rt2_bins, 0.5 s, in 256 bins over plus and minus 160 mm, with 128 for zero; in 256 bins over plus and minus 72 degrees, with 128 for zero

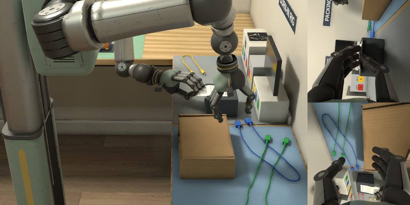R 517 -14 160, 17 1 -99, -99 -2 -17, 68, tips 0 -44 145, 23 41 147, 0 41 146, -23 42 147. L 423 270 81, 87 -50 -1, -1 0 -100, 0, tips 0 9 144, 23 -4 147, 0 -5 147, -23 -4 146. Base. Camera 336 -1308 943, -4 86 -50, 100 4 -2

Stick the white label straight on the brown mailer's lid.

0 128 128 128 128 128 128 117 128 128 128 128 128 128 128 128 128 128 128 128 128 129 127 128 128 128 255 128 128 128 128 128 128 128 128 128 128 128 128 128 128 128
